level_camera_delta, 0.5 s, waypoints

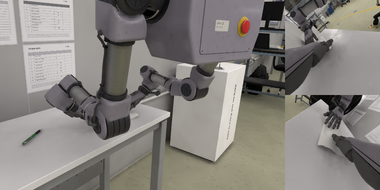R -41 463 1153, -13 99 -7, -85 -15 -51, 29, tips 56 104 74, 30 143 97, 5 153 102, -20 142 101, -44 122 85. L -197 459 935, 10 99 8, -78 13 -61, 26, tips 56 -104 74, 30 -138 102, 5 -152 104, -20 -145 97, -44 -121 87. Base. Camera 1177, 1 29 96, 100 -4 0

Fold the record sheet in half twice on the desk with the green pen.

R557502464500512499501t500501500i500499500m500500497r500499500l500500500 L497503482498502502499t500500500i501496495m500506506r500500500l499498497 B500500500
